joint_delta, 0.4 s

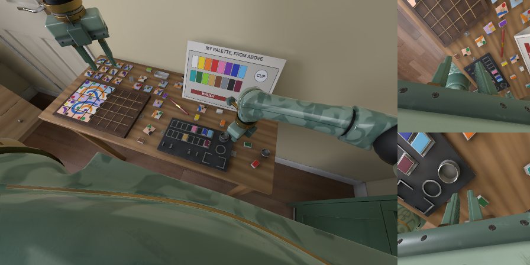R joints 76 19 -98 98 96 -94 50, 407 -42 62, 1 0 -100, 87 -48 1, 16. L joints 118 79 -104 112 -123 119 -147, 392 410 297, -1 0 -100, 65 -76 0, 44. Torso joints 366. Base. Camera 117 20 583, 44 15 -88, 31 -95 0

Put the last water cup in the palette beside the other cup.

R500694494607476538650500 L500500500500499500500500
